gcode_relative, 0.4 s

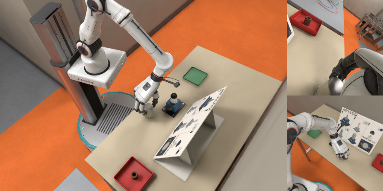R 489 -183 76, -1 0 -100, -54 -84 1, 44, tips 21 32 176, 34 98 178, 9 98 177, -14 57 90, -30 56 81. Base. Camera 809 -790 1103, -29 53 -80, 92 38 -9

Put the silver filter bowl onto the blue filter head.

G91 G1 X0.4 Y0.3 Z18.7 A0.2 B0.0 C3.0 S29.4
M100 (index) -0.5 -0.9 -0.3
M100 (middle) -0.9 -1.9 0.2
M100 (ring) 0.2 0.8 -5.5
M100 (little) -0.2 2.0 -5.2
